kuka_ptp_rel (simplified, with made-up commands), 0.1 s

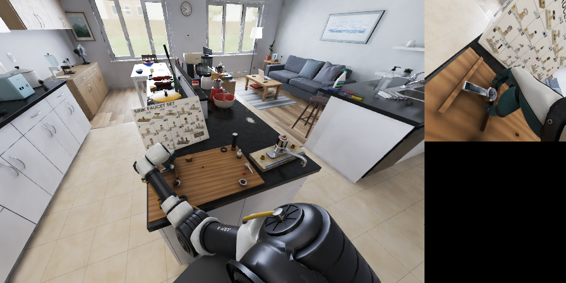R joints 33 -9 76 -32 -77 18, 593 -238 37, -8 -20 -98, 93 -36 0, 56, tips 15 10 125, 24 81 125, 6 81 126, -10 40 66, -22 39 59. Torso joints 419. Base. Head -42 38. Camera 59 -60 624, 58 -52 -63, -67 -74 0

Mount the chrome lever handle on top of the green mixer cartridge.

PTP_REL {A1 -0.09, A2 -0.02, A3 -0.06, A4 -0.04, A5 0.13, A6 0.07}
GRIP(51.9)
SET_index({index_x 0.0, index_y -1.3, index_z 0.0})
SET_middle({middle_x 0.0, middle_y -1.1, middle_z 0.1})
